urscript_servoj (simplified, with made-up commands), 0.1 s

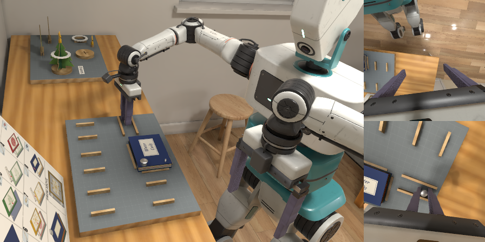R joints 112 95 -121 107 -95 82 16, 338 -504 37, 0 0 -100, -5 -100 0, 24. L joints 121 44 -97 108 -64 97 -116, 400 183 260, 0 0 -100, 0 100 0, 128. Torso joints 328. Base. Camera 872 478 792, -53 -65 -55, -82 56 12
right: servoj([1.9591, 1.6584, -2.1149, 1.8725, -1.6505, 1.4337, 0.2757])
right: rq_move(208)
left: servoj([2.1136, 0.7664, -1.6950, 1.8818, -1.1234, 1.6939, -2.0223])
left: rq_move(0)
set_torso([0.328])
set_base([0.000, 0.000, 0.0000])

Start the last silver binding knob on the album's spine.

right: servoj([1.9665, 1.6626, -2.0979, 1.8772, -1.6460, 1.4576, 0.2752])
right: rq_move(223)
